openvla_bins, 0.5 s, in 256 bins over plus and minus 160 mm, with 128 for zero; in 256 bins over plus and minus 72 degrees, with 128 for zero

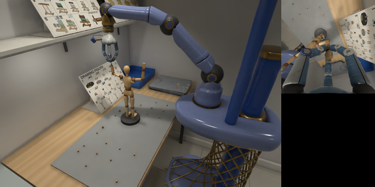R -172 -196 955, 0 90 44, -10 -44 89, 11, tips 0 -13 146, 12 7 147, -12 7 146. Base. Camera 1514, -3 -86 -50

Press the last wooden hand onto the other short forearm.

129 134 133 129 129 127 0 128 128 128 128 128 128 128 128 128 128 128 128
